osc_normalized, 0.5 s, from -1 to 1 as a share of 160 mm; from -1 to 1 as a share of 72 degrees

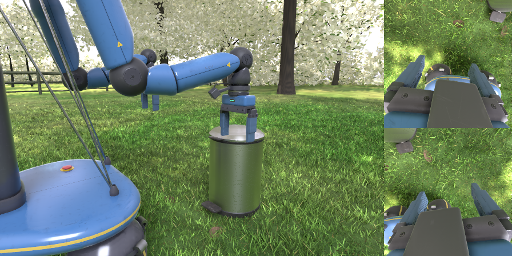R 487 -333 434, 0 0 -100, 0 -100 0, 94. L 464 183 473, 0 0 -100, 0 -100 0, 94. Camera -70 -820 610, 60 77 -21, 79 -62 0

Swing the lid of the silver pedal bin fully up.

[0.001, 0.000, -0.291, 0.000, 0.000, 0.000, -1.00, 0.000, 0.001, -0.289, 0.000, 0.000, 0.000, -1.00]
